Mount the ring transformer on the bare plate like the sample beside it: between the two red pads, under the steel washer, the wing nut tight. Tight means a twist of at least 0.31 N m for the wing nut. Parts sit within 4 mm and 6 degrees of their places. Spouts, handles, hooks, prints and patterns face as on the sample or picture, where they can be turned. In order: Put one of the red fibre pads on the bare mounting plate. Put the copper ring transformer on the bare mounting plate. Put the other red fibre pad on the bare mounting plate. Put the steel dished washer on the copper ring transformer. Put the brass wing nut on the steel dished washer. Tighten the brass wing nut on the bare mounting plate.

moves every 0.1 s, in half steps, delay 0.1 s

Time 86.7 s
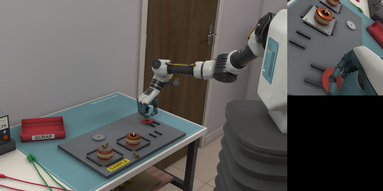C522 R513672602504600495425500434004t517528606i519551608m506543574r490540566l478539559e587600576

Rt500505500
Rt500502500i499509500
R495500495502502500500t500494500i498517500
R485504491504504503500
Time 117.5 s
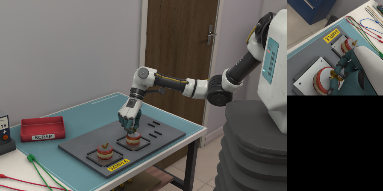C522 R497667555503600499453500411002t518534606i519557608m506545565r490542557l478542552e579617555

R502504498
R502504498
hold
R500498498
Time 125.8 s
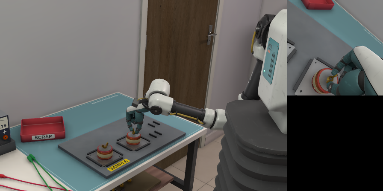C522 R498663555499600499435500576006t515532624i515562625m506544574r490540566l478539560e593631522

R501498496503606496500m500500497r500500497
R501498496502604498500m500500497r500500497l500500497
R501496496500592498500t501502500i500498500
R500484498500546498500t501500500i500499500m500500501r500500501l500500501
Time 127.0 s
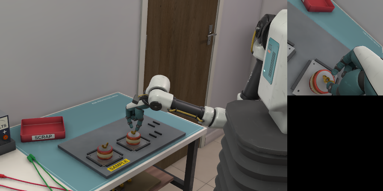C522 R498659555501600501414500552008t515531624i515563626m507544574r490540566l478539559e595631528

R499492496498392502500t500502500i500498500m500500501r500500501l500500501
R499494496498394502500
R500494498498396500500r500500501
R500494498498396500500
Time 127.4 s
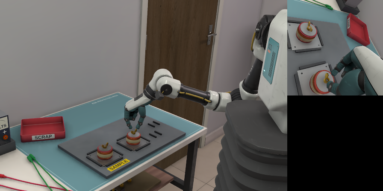C522 R498659555501600501402501479005t515533624i515561626m507544575r490540566l478539560e599623551

R498494498498396500500
R498496498496394499500
R498496498496394499500
R499496496498390500500
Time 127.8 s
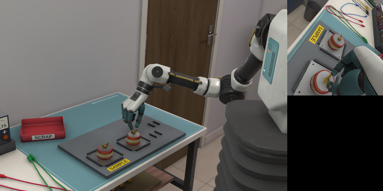C522 R498659555501600501443501418005t515533625i515561626m507544575r490540566l478539560e586616559

R499496496498388500500
R501502496498400500500
R501514496498438500500
R503522496498480498500
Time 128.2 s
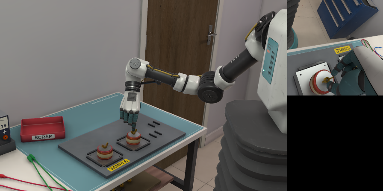C522 R497660554500600500504500400005t515533625i515561626m507544575r490540566l478539560e567613552

R504516499500514498500
R504508499500544500500
R502502500502580500500
R502498500502604500500
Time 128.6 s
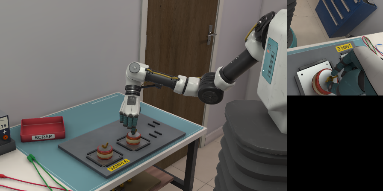C522 R498663555501600500476501403005t515533624i515562626m507544575r490540566l478539560e575615555

R502496498500612500500
R503496496500608502500
R501496496500606502500i500499499
R500498498500606502500t501500500
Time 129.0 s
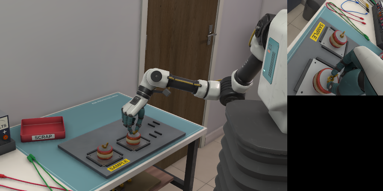C522 R498663555501600500416501446005t514533625i515562626m507544575r490540566l478539560e595620556

R500498498500608500500i500498499
R500496498502608500500
R498496498502608500500
R500498498502610498500
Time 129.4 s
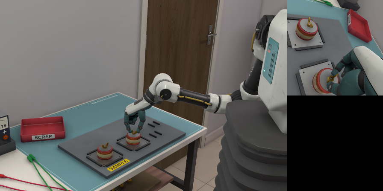C522 R498663555500600499402500519006t515532625i515562625m507544575r490540566l478539560e600628539

R500498498502614498500
R500498498502616498500
R500498498502618498500
R500496498503618496500
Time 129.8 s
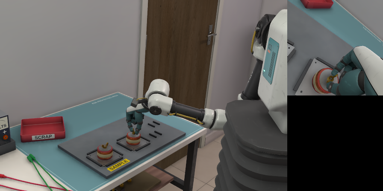C522 R498663555500600499446501584005t515532625i515561625m507544575r490540566l478539560e589631518

R501496496503618496500i500499500
R501496496502614498500
R501496496502584498500
R500496498502542498500
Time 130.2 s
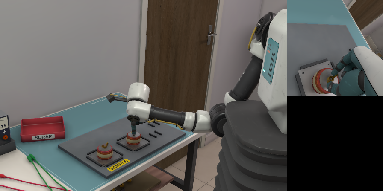C522 R498663555500600500518500598005t515532625i515561625m507544575r490540566l478539560e572626512

R502496498i500499500
hold
Rt502501499
hold
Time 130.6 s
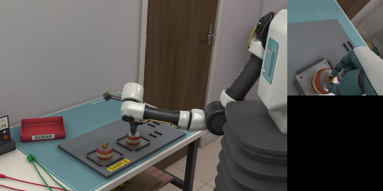C522 R498663555500600500523500597005t515532624i515561625m507544575r490540566l478539560e570625512

R500494498500496500500t501499499i500501500
R500484498500484500500t501498500i500502500
R502476498500466500500
R502480498500434500500
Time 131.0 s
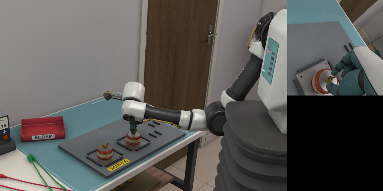C522 R498661555501600500511500599007t516531624i516562625m507544575r490540566l478539560e573626512

R502490498498406500500t499500500
R502494498500390502500
R502492500500388502500
R500492500500388502500
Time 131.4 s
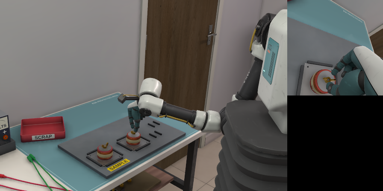C522 R498660555501600500443501582008t515530624i516563625m507544575r490540566l478539560e588631518

R498492498500386502500
R499492496498388502500t500503500i500496499m500499498r500500498l501500498
R501492496498390500500t500502501i500499500m500499500r499500500l501500500
R500494498498392500500t500503499i500497499m500500499r500500499l500500499
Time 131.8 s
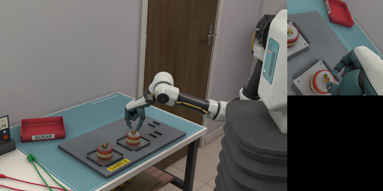C522 R498659555501600500404501526005t515532624i516560625m507544574r490540565l479539559e597630534

R500494498498392502500t499500500i500501500m500500501r500500501l500500501
R498494498498392502500t500499500
R498496498498392500500t500499501
R498496498496392499500i500501501
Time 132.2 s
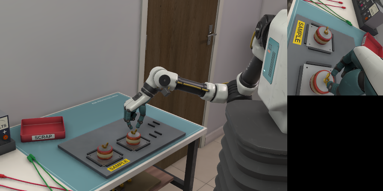C522 R498659555500600501417501444005t515532624i516561625m507543575r490540566l479539560e595618558

R498496498496392499500
R500496498498390500500
R501498496498388500500
R501506496498412500500
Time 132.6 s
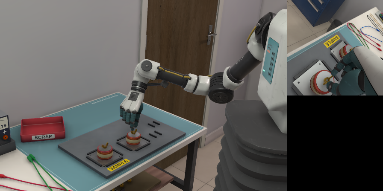C522 R498659555500600501480501402005t515532625i516562626m507543575r490540566l479539560e575614556

R501518494498450498500
R505522497500492498500
R504514499500522498500
R504506501500556500500
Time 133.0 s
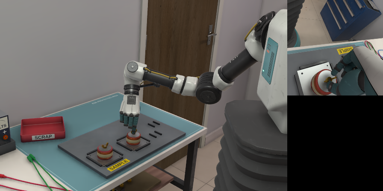C522 R498663554500600500494500400005t515532625i516562626m507543575r490540566l479539560e570614553

R502500502502588500500
R502496500502606500500
R502496498500612500500
R501496496500610500500i500499499
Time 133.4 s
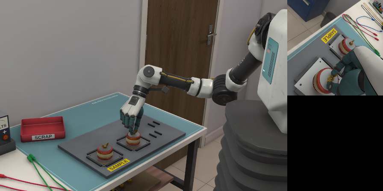C522 R498663555501600500433501426006t515532625i516563626m507543575r490540566l479539560e589618558

R501496496500608502500i500498499
R499496496502606502500
R500496498502604500500t501501499
R500498498502606500500
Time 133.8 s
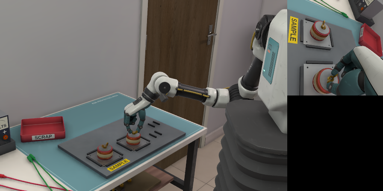C522 R498663555501600500400501491006t514532625i516562625m507543575r490540566l479539560e600625547

R500498498502608500500i499498500
R500498498502610500500
R500496498502614498500t501502500i500497499m500500499r500500499l500500499
R500498498502616498500t501504499i501496498m500500497r500500497l500500497
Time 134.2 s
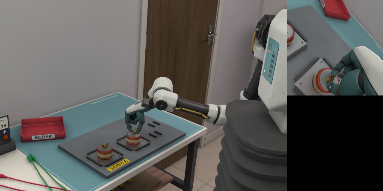C522 R498663555500600499422501563004t515533624i515561626m507543575r490540566l479539560e594631524

R500498498502618498500i501496499
R500496498502618498500m500500497r500500497l501500497
R501496496502614498500m500500497l501501498
R501494496502602498500t500502500i500499500
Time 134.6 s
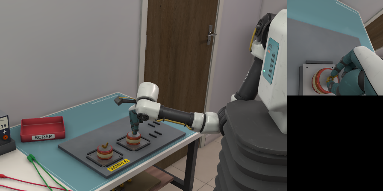C522 R498663555500600499492501600002t515534623i516559625m507544571r490540562l479540556e578629513

R501484496502552498500t500501500m500500501r500500501l500500501
R500476498500492498500t500499500i500501500
R502478498500438500500t501499500m500500502
R502486500500404500500
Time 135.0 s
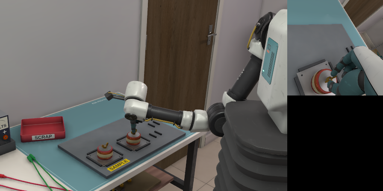C522 R498660555500600500498500600003t515534624i516560625m507544572r490540563l479540557e576628512

R502492498500388500500t500498500i499502500m500500501r500500501l500500501
R500492498500386500500i499503500m500500502r500500502l500500502
R500492498500384502500t500498500
R498492500500384502500i500501500r500500502
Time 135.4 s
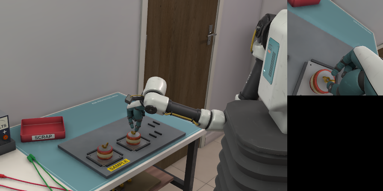C522 R498660555501600500427500568006t515532624i515562625m507544574r490540565l479540559e592631523

R498492498498388502500t501503499i501496499m499500499r500501500
R498494498498392500500t500501501i500499501m499500500r500500501
R501494496498396500500t500502500i500498500r500500499
R501494496498396502500t500499501i500501501m500500501r500500501l500499501
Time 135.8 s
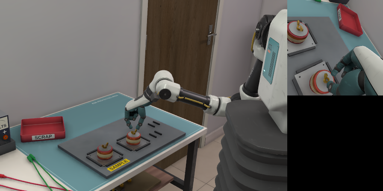C522 R498659555501600501400501497004t515533624i516561626m506544574r490540566l479540559e599625546

R500494498498396502500
R498494498498396500500
R498496498498394500500
R498496498496394499500i499500499
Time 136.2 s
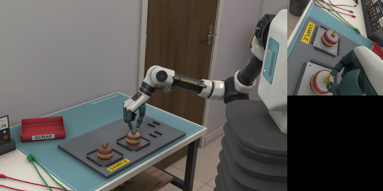C522 R498659555500600501428501431005t515532624i516561626m506544574r490540566l478539560e591617559

R498496498496390499500
R499498496498386500500
R501502496498400500500
R503514496498438498500
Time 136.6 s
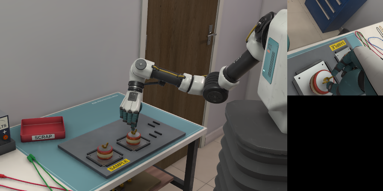C522 R498659555499600500496500400005t515532625i515561625m506544574r490540566l478539560e570613554

R503522496500480498500
R504518499500514498500
R504508499500544500500
R502502500502580500500
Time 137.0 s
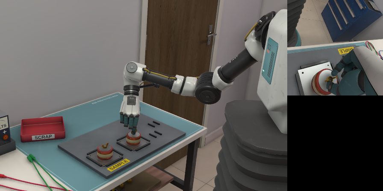C522 R498663554500600500492500400005t515532625i515561625m506544574r490540566l478539560e571614553

R502498500502604498500
R502496498500610500500
R503496496500608502500t500501500
R501496496500608502500
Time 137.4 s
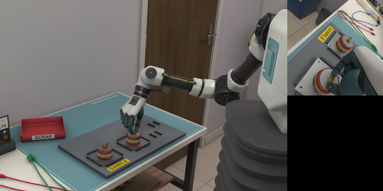C522 R498663555501600500426501432006t515532625i515562625m506544574r490540566l478539560e591618558

R498496498500606500500
R498496498502606500500
R500496498502608500500t501501500i500499501
R500498498502610500500
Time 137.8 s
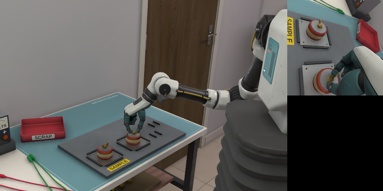C522 R498663555501600499400501499006t514532625i515562626m506544574r490540566l478539560e600626544

R500498498502612500500i500498500
R500498498502614498500t501501499
R500498498502616498500
R500498498502618498500
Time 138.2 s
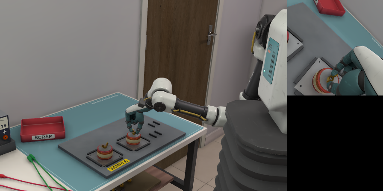C522 R498663555500600499430501571005t515533624i515561626m506544574r490540566l478539560e593631522

R500498498502618498500t501500500
R500496498503618496500i500499499
R501496496503614496500
R501496496502586498500
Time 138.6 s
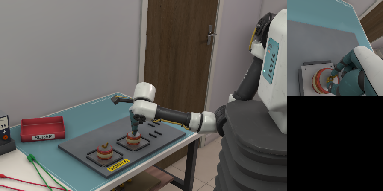C522 R498663555500600499504501600005t515532624i516561625m506544574r490540566l478539560e575627513

R501496496502542498500
R502496498
R502496498500500500500
Rt501499501i500502500
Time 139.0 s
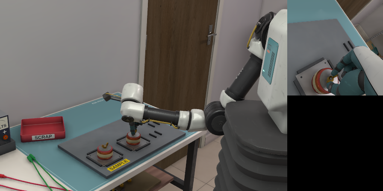C522 R498663555501600500523500597005t515532624i516560625m506544574r490540566l478539560e570625512

R502488498500490500500t500498501i499503500
R502478498500474500500
R500478498500446500500
R500486498500416500500t500500499i500501500
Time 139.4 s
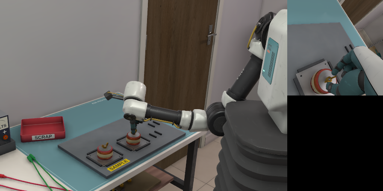C522 R498661555501600500504500600008t515530625i515563625m506544574r490540566l478539560e574627512

R502492500500396502500
R502492500500390502500
R502492498500386502500
R500492498500386502500
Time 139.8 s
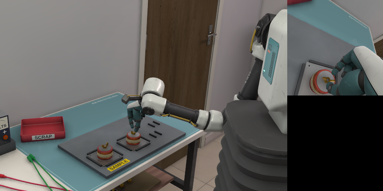C522 R498660555501600500442500581008t515531624i515563625m506544574r490540566l478539560e587631517

R500492498498388502500t500502500i500499500r500500499l501501499
R498492498498390500500t500504499i500497499m500500497r500500497l501501498
R499494496498394500500t500501500i500499500m500500499r500500499l501500500
R499494496498392502500t500502500i500498500m500500498r500500499l500500499
